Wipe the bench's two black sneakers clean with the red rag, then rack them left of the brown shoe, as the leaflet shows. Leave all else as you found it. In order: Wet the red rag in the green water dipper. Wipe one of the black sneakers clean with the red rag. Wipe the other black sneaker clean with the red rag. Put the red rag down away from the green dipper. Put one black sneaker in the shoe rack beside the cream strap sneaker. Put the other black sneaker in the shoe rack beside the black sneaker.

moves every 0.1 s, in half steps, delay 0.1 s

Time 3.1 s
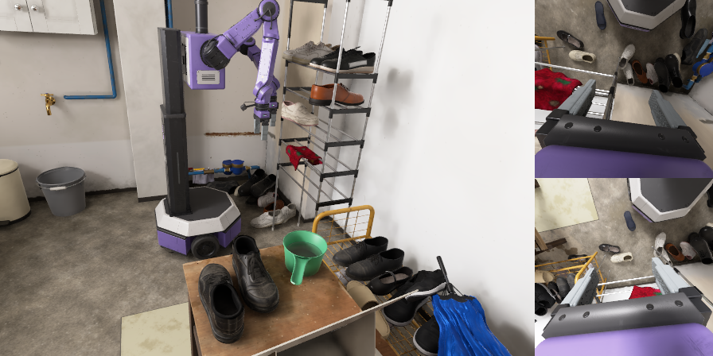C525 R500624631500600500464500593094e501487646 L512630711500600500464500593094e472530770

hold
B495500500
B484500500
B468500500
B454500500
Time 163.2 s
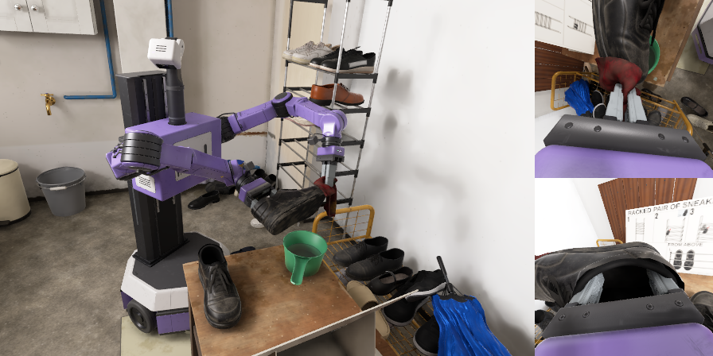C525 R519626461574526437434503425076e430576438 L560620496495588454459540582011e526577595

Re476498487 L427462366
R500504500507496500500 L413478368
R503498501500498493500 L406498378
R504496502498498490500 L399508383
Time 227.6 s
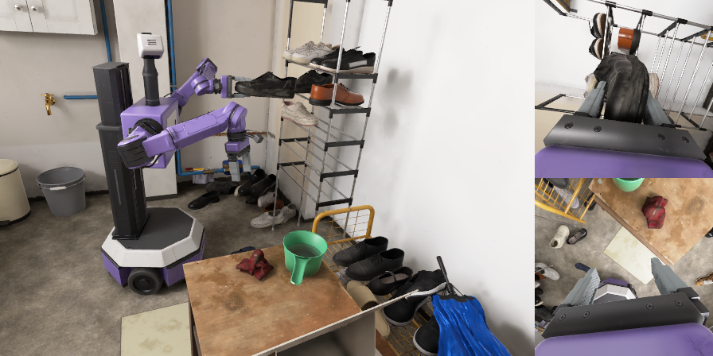C525 R486624515515598491467497406092e405594486 L487566632599499517501600500061e423559707

L610496546501472494500
L620498546501480497500e538532488
L622500547502484499500e544540494
L618500547502488499500
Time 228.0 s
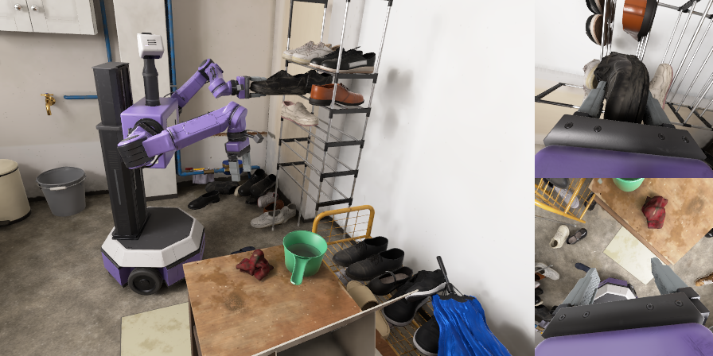C525 R486624516515598491467497406092e405594486 L506565639594497533503600500061e427559701

L607500542503490498500
L597498538
L587498534
L583498532501498497500
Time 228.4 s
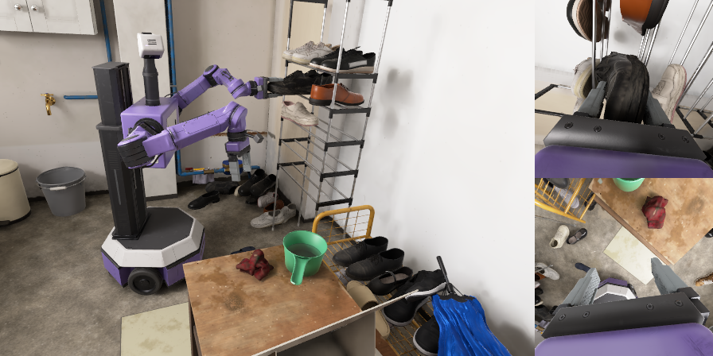C525 R486624516515598491467497405092e405594486 L525565646592497538503600501061e433566699

L582500533
L580500532
L580498532
L574502529
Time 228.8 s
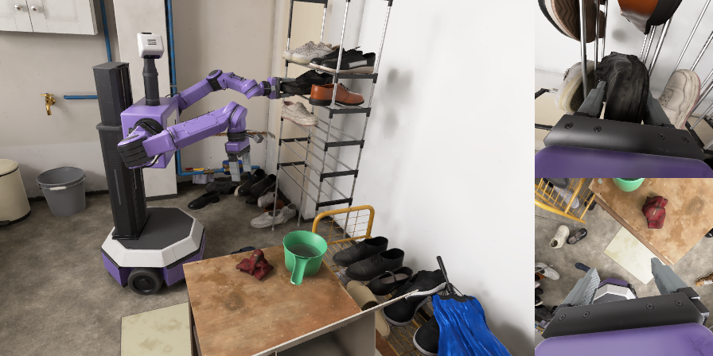C525 R486624516515598491467497406092e405594486 L539566652592497539503600501061e438571698

L560508524502500499500
L540516516501500502500
L520516508e509520499
L505514504
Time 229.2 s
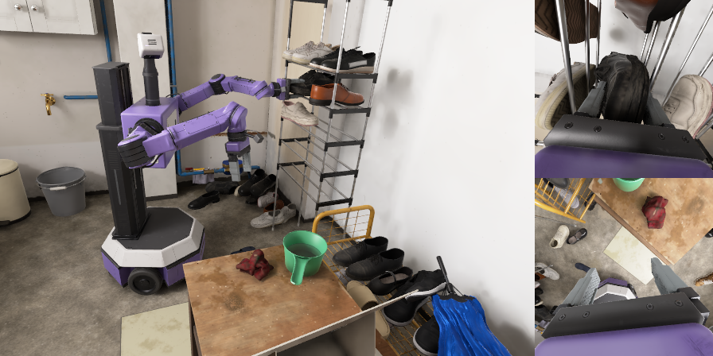C525 R486624516515598491467497405092e405594486 L549568656592498539502600501061e441576696

hold
hold
hold
hold
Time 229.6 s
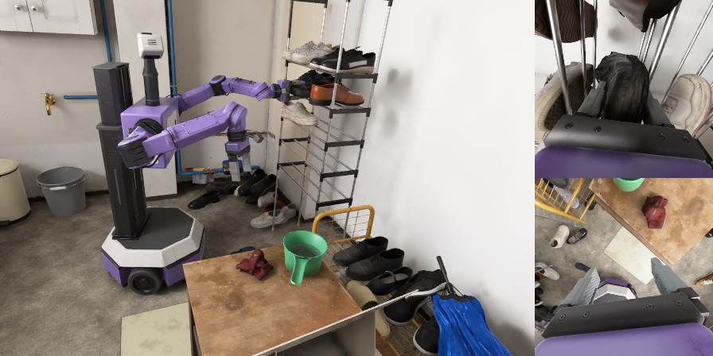C525 R486624516515598491467497405092e405594486 L550569656592497539502600501061e442578696

L499502498
L499506498500500500534
L499510498
L500510500
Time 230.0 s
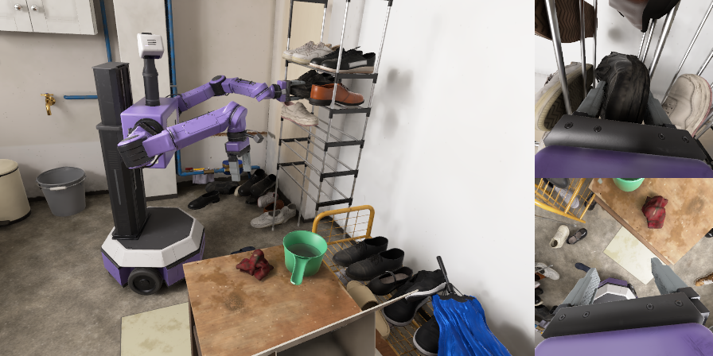C525 R486624516515598491467497405092e405594486 L550570656592497539503600501079e442578696

L501508502
hold
L505502504498504501500
L511502509498506504500
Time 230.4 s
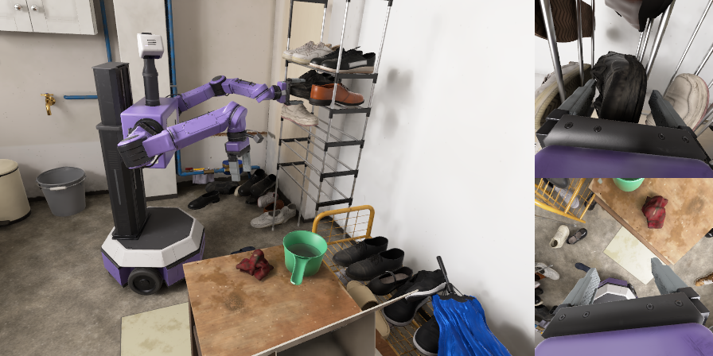C525 R486624516515598491467497405092e405594486 L550571656592497539502600501094e442578696

L522502514498506504500
L531500517
L537500515
L540500516
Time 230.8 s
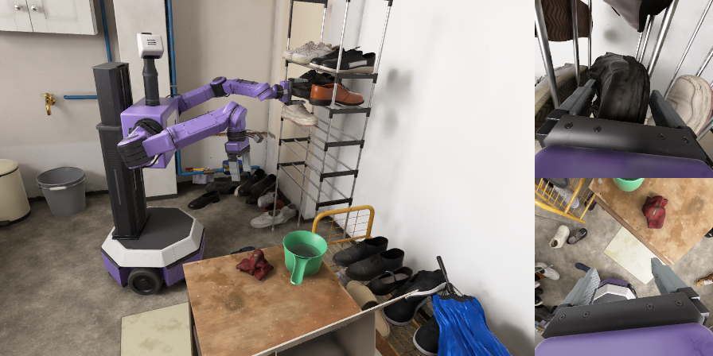C525 R486624516515598491467497405092e405594486 L554571658593499536501600500094e443579697

L535502515
L529502514
hold
hold
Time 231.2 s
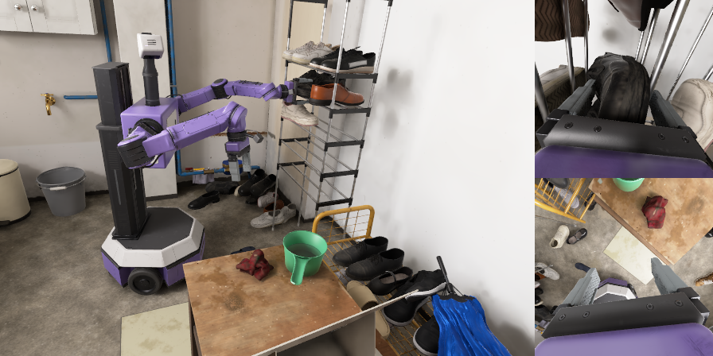C525 R486624516515598491467497405092e405594486 L559571661593500537500600500094e444582695

hold
hold
L484500494
L466500487
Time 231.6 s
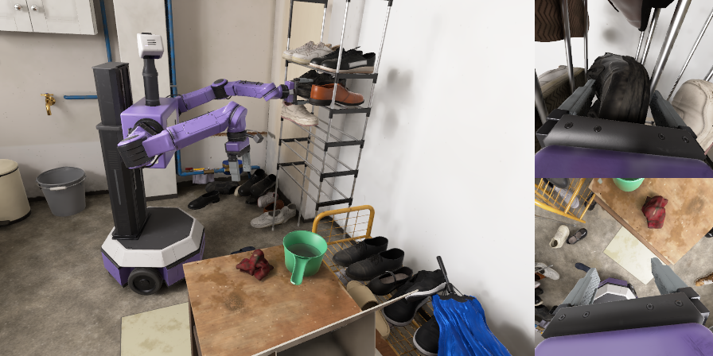C525 R486624516515598491467497405092e405594486 L560571661593500536500600500094e444582694

L437498476
L418498469
L407498465e474468530
L404500464e475470524
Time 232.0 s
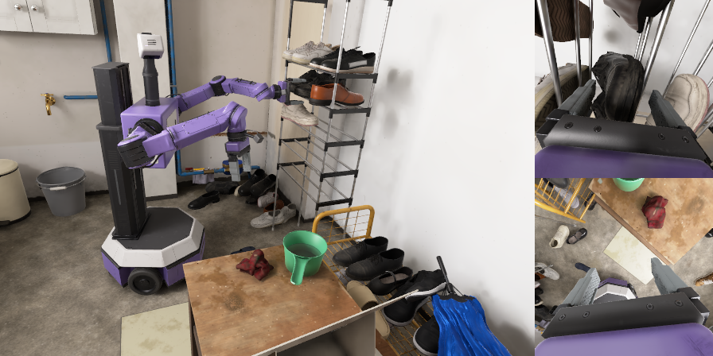C525 R486624516515598491467497405092e405594486 L549571656593499536501600500094e442578698

L403500462
L403500462
L403500462
L406500466
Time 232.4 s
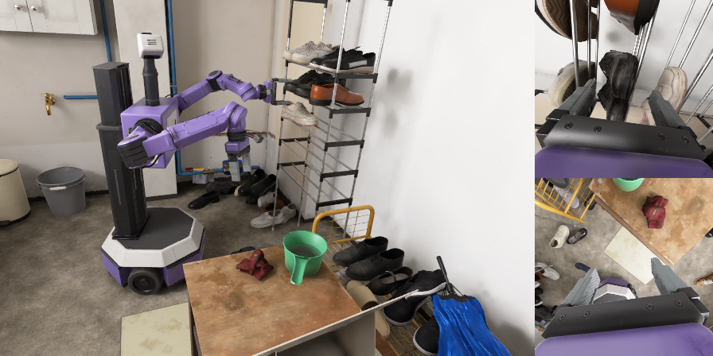C525 R486624516515598491467497405092e405594486 L532571650593499536501600500094e437573702

L419500471
L438500477
L464500486
hold
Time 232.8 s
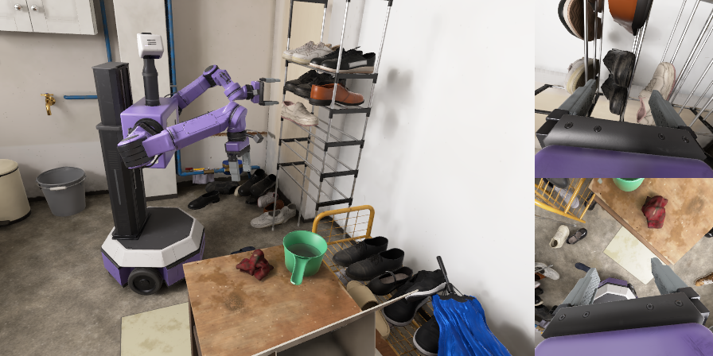C525 R486624516515598491467497406092e405594486 L518571645593499536501600500094e433566702

hold
hold
hold
hold
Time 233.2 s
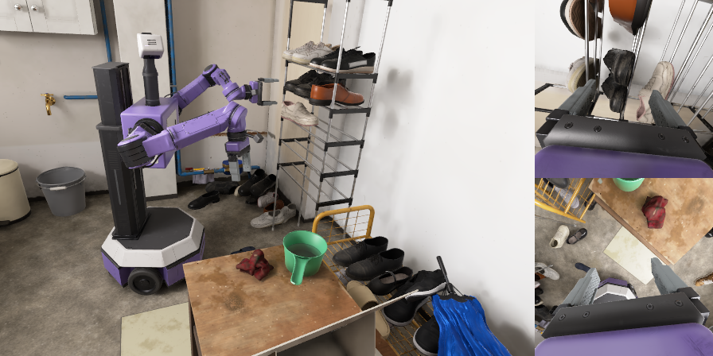C525 R486624516515598491467497405092e405594486 L517571644593499536501600500094e432565701

hold
hold
hold
hold
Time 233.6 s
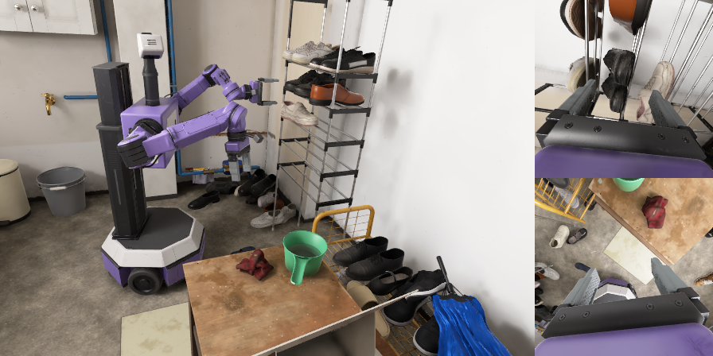C525 R486624516515598491467497405092e405594486 L517571644593499536501600500094e432565701

hold
hold
hold
hold
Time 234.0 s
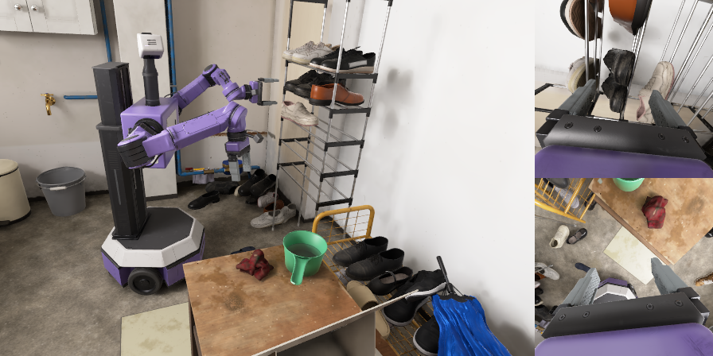C525 R486624516515598491467497405092e405594486 L517571644593499536501600500094e432565701

hold
hold
hold
hold
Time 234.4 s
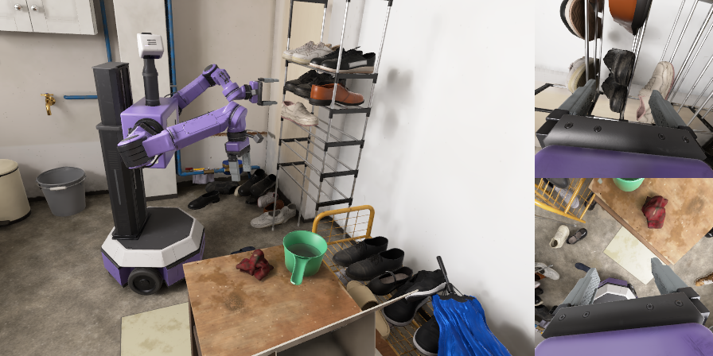C525 R486624516515598491467497405092e405594486 L517571644593499536501600500094e432565701

done
